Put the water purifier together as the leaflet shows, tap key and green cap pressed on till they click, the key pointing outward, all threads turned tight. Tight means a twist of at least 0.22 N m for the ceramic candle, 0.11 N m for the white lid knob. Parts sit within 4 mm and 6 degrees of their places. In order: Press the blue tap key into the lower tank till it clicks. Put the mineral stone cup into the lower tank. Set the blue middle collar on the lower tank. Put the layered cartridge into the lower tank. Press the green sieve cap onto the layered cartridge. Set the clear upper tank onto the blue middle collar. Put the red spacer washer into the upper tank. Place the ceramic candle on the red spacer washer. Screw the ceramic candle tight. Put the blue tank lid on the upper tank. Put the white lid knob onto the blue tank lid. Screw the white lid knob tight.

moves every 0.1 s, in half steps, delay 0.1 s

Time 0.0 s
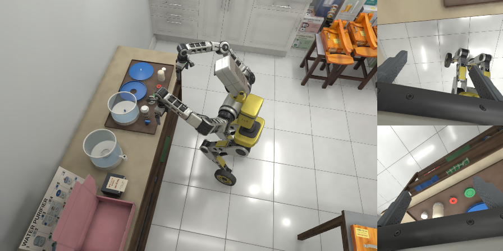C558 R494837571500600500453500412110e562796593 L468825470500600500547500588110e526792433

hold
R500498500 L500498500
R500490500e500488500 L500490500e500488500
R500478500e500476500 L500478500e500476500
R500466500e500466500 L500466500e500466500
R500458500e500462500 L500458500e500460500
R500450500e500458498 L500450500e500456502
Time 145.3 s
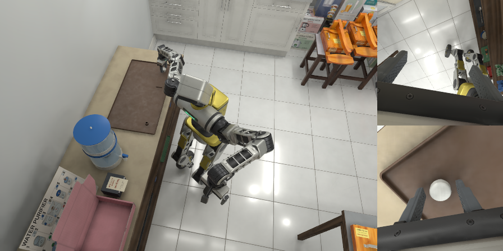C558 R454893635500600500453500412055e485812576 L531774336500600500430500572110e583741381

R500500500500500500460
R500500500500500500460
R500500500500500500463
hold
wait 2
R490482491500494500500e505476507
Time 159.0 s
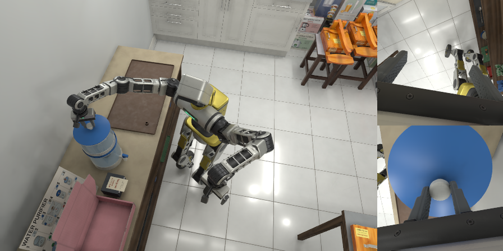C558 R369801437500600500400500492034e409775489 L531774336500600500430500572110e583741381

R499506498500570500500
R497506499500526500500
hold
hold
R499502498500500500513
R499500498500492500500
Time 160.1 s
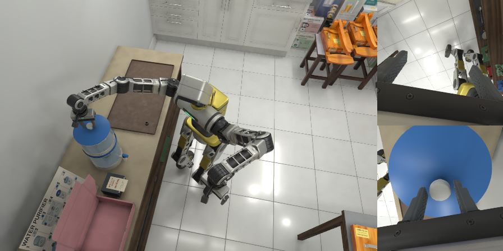C558 R369801437500600500403500477047e409775489 L531774336500600500430500572110e583741381

R500502500500382500500
R500500500500382500500
R500500500500382500500
R499500498500382500500
R500500500500382500500e501496502
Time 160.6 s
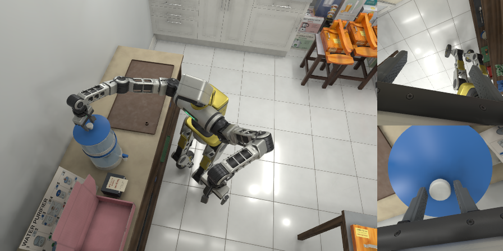C558 R369801437500600500487500401047e409775489 L531774336500600500430500572110e583741381

R500500500500382500500
R500500500500382500500
R500500500500382500500
R500500500500382500500
R500500500500382500500e503496503
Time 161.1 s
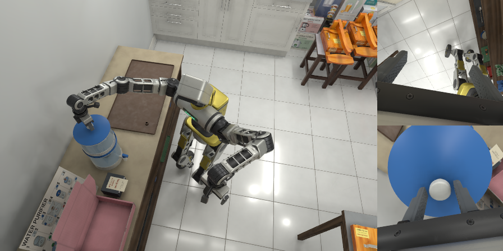C558 R369801437500600500576500435047e409775489 L531774336500600500430500572110e583741381

R500500500500382500500
R500498500500382500500
R500500500500382500500
R500502500501382502500
R500500500500390500460e502496504
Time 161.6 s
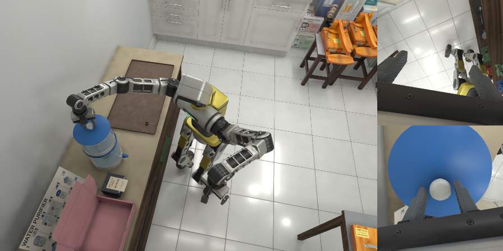C558 R369801437500600500588500548047e409775489 L531774336500600500430500572110e583741381

R500500500500430500460
R500500500498482501460
R500504500500544500490
R500506500500592500490
R500506500500614500490
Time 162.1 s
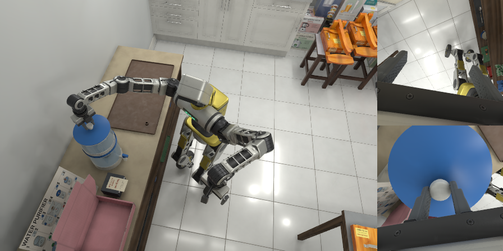C558 R369801437500600500571500570034e409774489 L531774336500600500430500572110e583741381

R498506501500620500500e500500504
R498506501500620500500
R498506501500620500500
R498506501500620500500
R498506501500620500500
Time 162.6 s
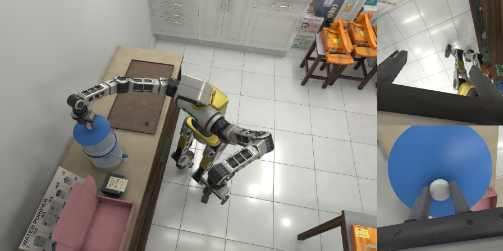C558 R369801437500600500596500470034e409775490 L531774336500600500430500572110e583741381

R498506501500620500500e499498503
R498506501500620500500
R498506501500620500500
R498506501500620500500
R498506501500620500500e499500503
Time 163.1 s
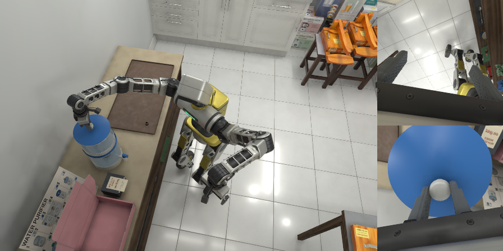C558 R369801437500600500517500401034e409775490 L531774336500600500430500572110e583741381

R498506501500620500500
R498506501500620500500
R498506501500620500500
R498506501500620500500e499500503
R498506501500620500500
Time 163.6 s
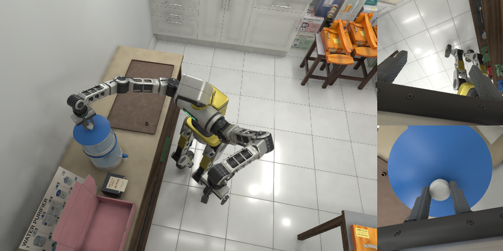C558 R369801437500600500419500441034e409775489 L531774336500600500430500572110e583741381

R498506501500620500500
R498506501500612500500
R498506501500570500500
R498506501500526500500
R498506501500506500500
